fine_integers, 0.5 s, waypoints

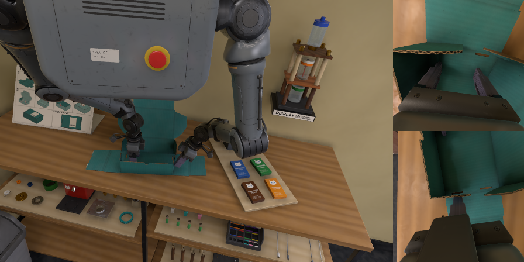R 298 -156 38, 4 46 -89, 100 -8 0, 0. L 349 40 15, 0 0 -100, 100 -8 0, 76. Base. Camera -571 -55 836, 81 -15 -57, -12 -99 10
29788,-15572,3805,-20442,-18828,-4959,0,34856,3990,1475,-23079,-21294,-14,7554,0,0,0

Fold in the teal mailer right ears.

28997,-10057,2614,-20521,-18796,-4889,0,34785,3867,488,-23112,-21334,19,7557,-6,14,-5
